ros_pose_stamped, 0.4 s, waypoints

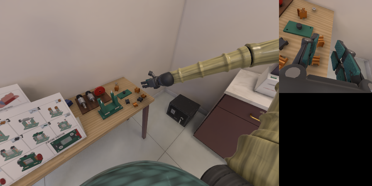R 729 -211 931, 74 35 -58, 44 -90 2, 42. Camera 133 -20 1360, 74 -17 -65, -23 -97 0
pose: {position: {x: 0.7292, y: -0.2107, z: 0.9306}, orientation: {x: -0.863, y: -0.205, z: -0.451, w: 0.093}}
gripper: {position: 0.0418}

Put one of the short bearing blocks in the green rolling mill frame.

pose: {position: {x: 0.7323, y: -0.2100, z: 0.8628}, orientation: {x: -0.866, y: -0.269, z: -0.403, w: 0.125}}
